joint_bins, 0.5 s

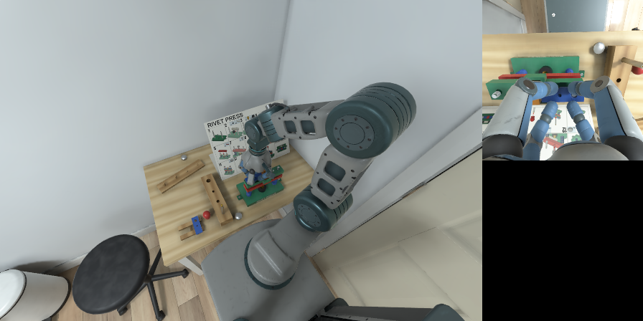R joints 79 -90 -3 137 0 45 -31, 344 -113 170, 1 0 -100, 74 68 1, 28, tips 0 -24 159, 25 0 157, 0 24 158, -25 0 158. Torso joints 589. Base. Head -28 52. Camera 6 128 794, 54 -29 -79, -47 -88 0

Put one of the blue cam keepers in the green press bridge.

127 129 133 131 128 120 128 22 128 128 128 128 128 128 128 128 128 128 128 128 128 128 128 128 128 128
